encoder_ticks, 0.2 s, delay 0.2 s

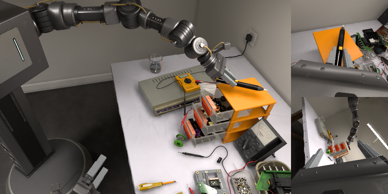R joints 67 22 -114 53 52 57 -158, 614 -47 930, -6 99 11, 18 -10 98, 110. L joints 98 33 -118 42 -29 -4 -60, 861 495 1019, 80 17 -58, 21 -98 0, 21. Torso joints 701. Camera 960 -313 1649, -39 60 -70, 84 54 -1
2810,2298,750,2645,2645,2695,251,110,3161,2424,705,2527,1717,2006,1370,21,701

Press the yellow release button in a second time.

2810,2298,751,2645,2646,2696,251,110,3120,2386,703,2431,1746,2050,1357,0,701
